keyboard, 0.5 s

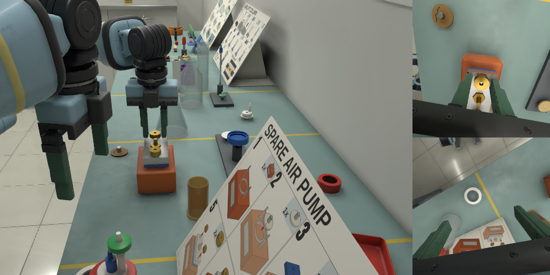R -171 287 469, 0 100 0, 15 0 99, 110. L -114 387 795, 1 100 0, 100 -1 3, 31. Base. Camera 494, 1 45 89, 100 -2 0

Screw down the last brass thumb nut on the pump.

L> q58
